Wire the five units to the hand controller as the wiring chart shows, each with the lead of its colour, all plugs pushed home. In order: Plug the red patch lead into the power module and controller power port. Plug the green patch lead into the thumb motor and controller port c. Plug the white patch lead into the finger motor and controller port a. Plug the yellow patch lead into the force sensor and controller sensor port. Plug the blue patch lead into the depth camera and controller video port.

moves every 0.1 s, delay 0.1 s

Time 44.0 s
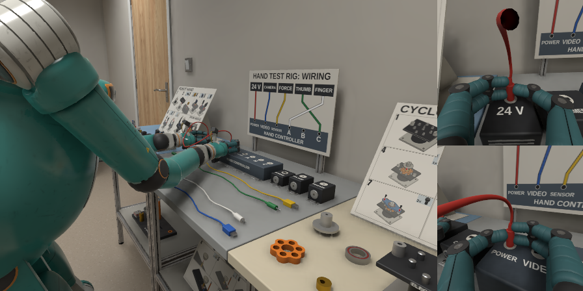C515 R514568512556499583582492444005t500488628i512510630m488511631e461556393 L489571546583504556556509418005t500512628i512491630m488489631e373566483

hold
hold
hold
R500502499 L499502500m500512493
R500501498t500509494i500492495m500491495 L498501499499500501500t500491495i500508496m500509495
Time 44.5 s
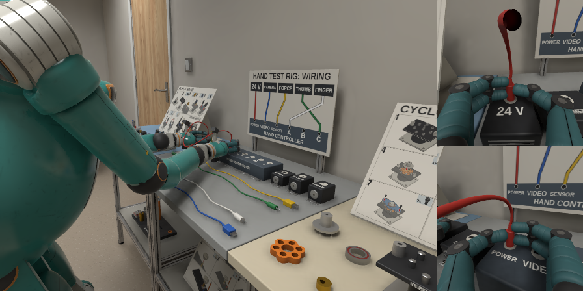C515 R514568512556500583582492444005t500488628i512510630m488511630e460557393 L489571546582504557556509418005t500512628i512491630m488489631e372566484

R497501495t500501499i500500499m500499498 L494501497t500499499i500499499m500501498e495501496
R494501490t500494501i500507501m500506500 L490500493t500506500i500492500m500493499e491504490
R490499485t500492501i500509501m500508500 L485498490t500507500i500491500m500492500e485504493
R490497481500498499500t500492501i500509501 L483495489t500507501i500491501m500491501e478500501
